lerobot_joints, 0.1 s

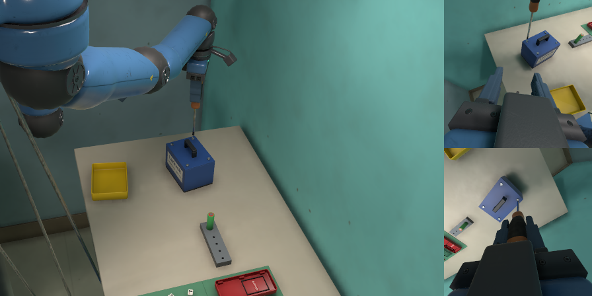R joints -51 56 37 0 -92 -104, 486 278 252, 0 0 -100, 44 90 0, 30. L joints 76 -12 113 58 -107 -95, 314 403 210, 74 -38 -56, -51 -86 -10, 55. Torso joints 808. Base. Camera 67 -898 1076, 31 71 -63, 94 -34 9
{"right_j1.pos": -50.5, "right_j2.pos": 55.7, "right_j3.pos": 36.8, "right_j4.pos": 0.1, "right_j5.pos": -92.5, "right_j6.pos": -103.6, "right_grip.pos": 32, "left_j1.pos": 75.8, "left_j2.pos": -12.0, "left_j3.pos": 113.1, "left_j4.pos": 57.7, "left_j5.pos": -106.7, "left_j6.pos": -94.5, "left_grip.pos": 58, "t1.pos": 808.0, "forward.pos": 0.0, "left.pos": 0.0, "turn_left.pos": 0.0}

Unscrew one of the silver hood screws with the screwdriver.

{"right_j1.pos": -50.5, "right_j2.pos": 55.1, "right_j3.pos": 38.0, "right_j4.pos": 0.1, "right_j5.pos": -93.0, "right_j6.pos": -74.1, "right_grip.pos": 0, "left_j1.pos": 75.9, "left_j2.pos": -12.0, "left_j3.pos": 113.1, "left_j4.pos": 57.7, "left_j5.pos": -106.7, "left_j6.pos": -94.6, "left_grip.pos": 58, "t1.pos": 808.0, "forward.pos": 0.2, "left.pos": 0.0, "turn_left.pos": 0.0}
